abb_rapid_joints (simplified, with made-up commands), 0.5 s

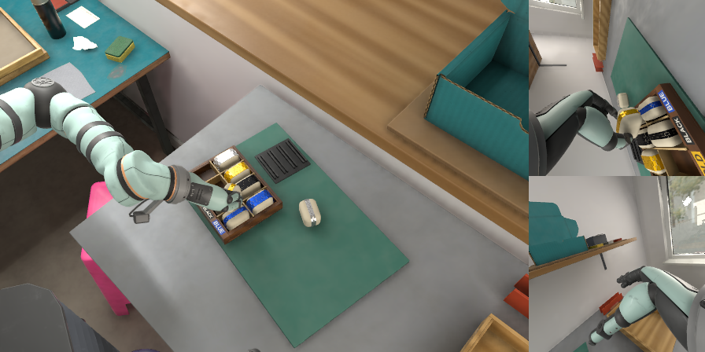R joints -47 111 74 140 -154 68 -48, 451 -254 400, 69 56 -45, 67 -73 12, 81, tips 13 -10 103, 18 89 104, 3 90 105. L joints 50 50 -54 123 43 -88 38, 509 145 100, 51 41 -76, -62 79 0, 18, tips 13 -18 104, 13 -60 105, 5 -36 57. Torso joints 250. Base. Camera 406 -331 863, 20 52 -83, 90 -43 -6
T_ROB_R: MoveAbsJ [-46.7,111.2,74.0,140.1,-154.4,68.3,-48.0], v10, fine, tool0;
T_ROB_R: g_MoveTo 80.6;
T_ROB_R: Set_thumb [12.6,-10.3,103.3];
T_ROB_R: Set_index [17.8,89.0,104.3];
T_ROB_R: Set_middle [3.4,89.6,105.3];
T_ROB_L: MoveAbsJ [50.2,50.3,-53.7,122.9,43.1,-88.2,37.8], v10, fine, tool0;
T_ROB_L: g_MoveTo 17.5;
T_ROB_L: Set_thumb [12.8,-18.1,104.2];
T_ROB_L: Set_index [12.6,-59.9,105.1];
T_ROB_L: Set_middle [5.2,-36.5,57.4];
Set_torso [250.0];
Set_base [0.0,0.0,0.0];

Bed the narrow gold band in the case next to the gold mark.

T_ROB_R: MoveAbsJ [-46.7,111.3,74.0,140.0,-154.4,68.3,-48.0], v10, fine, tool0;
T_ROB_L: MoveAbsJ [45.9,72.7,-54.4,124.4,47.0,-45.9,5.5], v200, fine, tool0;
T_ROB_L: g_MoveTo 2.9;
T_ROB_L: Set_thumb [12.8,-21.1,103.6];
T_ROB_L: Set_index [13.0,-56.5,104.4];
T_ROB_L: Set_middle [5.3,-36.5,57.7];
Set_base [0.1,-0.1,0.0];
